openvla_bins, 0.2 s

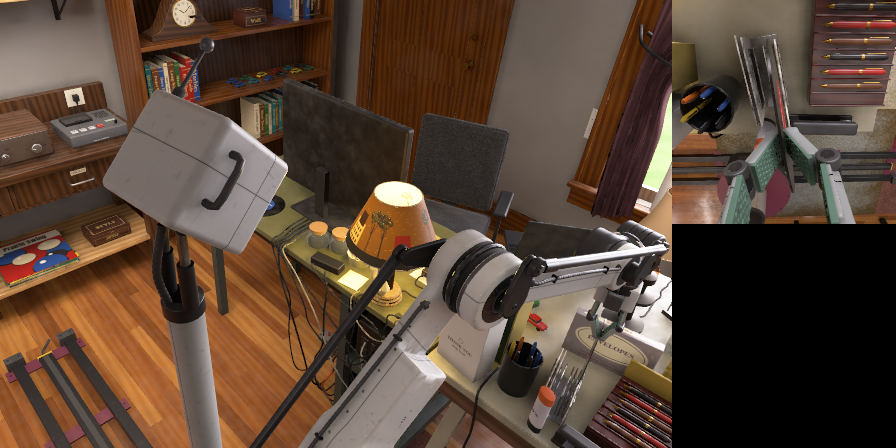R 597 250 1151, -2 84 54, 81 33 -48, 2. Base. Camera 1096, 5 -83 -56

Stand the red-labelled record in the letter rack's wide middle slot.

126 129 139 128 128 128 0 128 128 128
